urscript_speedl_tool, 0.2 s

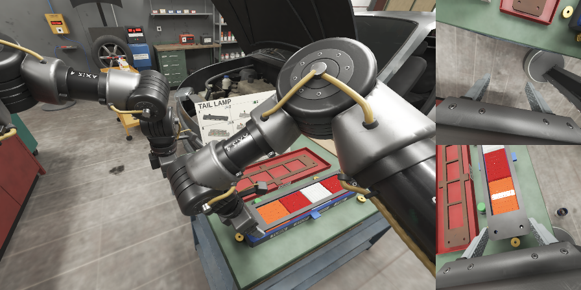R 92 477 297, 49 84 22, 41 0 -91, 84. L -142 423 393, 0 100 0, 42 0 -91, 74. Base. Camera 556, 0 59 81, 100 0 0

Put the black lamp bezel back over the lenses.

speedl(in_tool([-0.011, -0.001, 0.018, 0.00, 0.00, 0.00]), a=5) # right
rq_move(84) # right
speedl(in_tool([0.000, 0.000, 0.000, 0.00, 0.00, 0.00]), a=5) # left
rq_move(83) # left
set_base([0.000, 0.000, 0.00])
